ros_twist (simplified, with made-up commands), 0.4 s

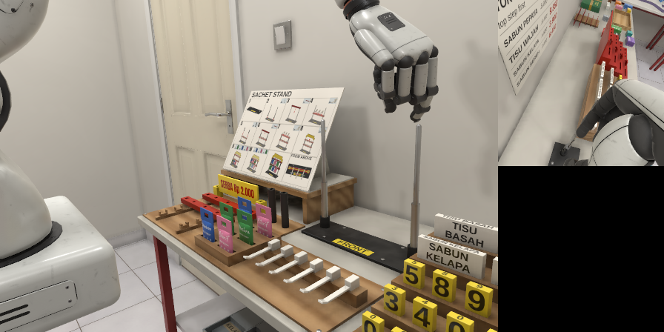R 747 -127 311, 31 18 -93, -15 -96 -24, 20, tips 21 37 177, 22 97 178, 9 61 105, -14 57 94, -31 56 85. Base. Camera 89 -515 376, 57 79 -22, 80 -60 -7

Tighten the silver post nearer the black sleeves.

twist: {linear: {x: 0.002, y: 0.070, z: 0.000}, angular: {x: 0.10, y: 0.11, z: 0.70}}
gripper: {position: 0.020}
thumb: {thumb_x: 0.000, thumb_y: 0.000, thumb_z: 0.000}
index: {index_x: 0.000, index_y: 0.000, index_z: 0.000}
middle: {middle_x: 0.000, middle_y: 0.000, middle_z: 0.000}
ring: {ring_x: 0.000, ring_y: 0.000, ring_z: 0.000}
little: {little_x: 0.000, little_y: 0.000, little_z: 0.000}
cmd_vel: {linear: {x: 0.000, y: 0.000}, angular: {z: 0.000}}
